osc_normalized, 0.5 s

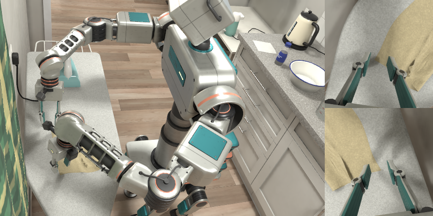R 629 28 929, 3 21 -98, 98 -18 0, 40. L 598 246 929, 10 -18 -98, -87 -49 0, 40. Camera 627 1007 1952, -32 -67 -67, -95 26 19

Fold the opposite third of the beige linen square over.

[-0.010, -0.010, -0.159, 0.002, 0.000, -0.047, 0.50, 0.021, -0.006, -0.156, 0.001, 0.001, -0.045, 0.50]
